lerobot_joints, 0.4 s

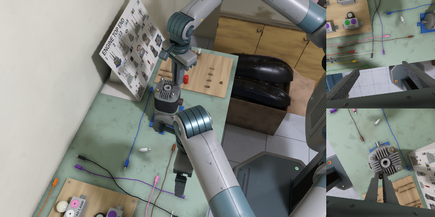R joints 115 12 -108 84 -64 82 8, 628 -3 1043, 0 0 -100, 85 -53 0, 12. L joints 116 63 -92 111 -71 105 -129, 505 375 1101, 0 0 -100, 1 -100 0, 128. Torso joints 651. Base. Camera 466 737 1924, 16 -55 -82, -96 -29 0
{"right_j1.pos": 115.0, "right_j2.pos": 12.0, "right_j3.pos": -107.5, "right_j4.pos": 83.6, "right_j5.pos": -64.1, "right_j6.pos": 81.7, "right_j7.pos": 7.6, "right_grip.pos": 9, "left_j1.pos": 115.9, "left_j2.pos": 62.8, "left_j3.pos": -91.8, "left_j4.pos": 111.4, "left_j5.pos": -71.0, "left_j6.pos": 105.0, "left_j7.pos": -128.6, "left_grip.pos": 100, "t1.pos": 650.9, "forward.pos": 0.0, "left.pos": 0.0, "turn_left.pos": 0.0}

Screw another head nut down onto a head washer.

{"right_j1.pos": 120.9, "right_j2.pos": 9.7, "right_j3.pos": -117.1, "right_j4.pos": 83.7, "right_j5.pos": -56.2, "right_j6.pos": 74.9, "right_j7.pos": 68.7, "right_grip.pos": 0, "left_j1.pos": 115.9, "left_j2.pos": 62.8, "left_j3.pos": -91.8, "left_j4.pos": 111.4, "left_j5.pos": -71.0, "left_j6.pos": 105.0, "left_j7.pos": -128.7, "left_grip.pos": 100, "t1.pos": 650.4, "forward.pos": 0.0, "left.pos": 0.0, "turn_left.pos": 0.0}
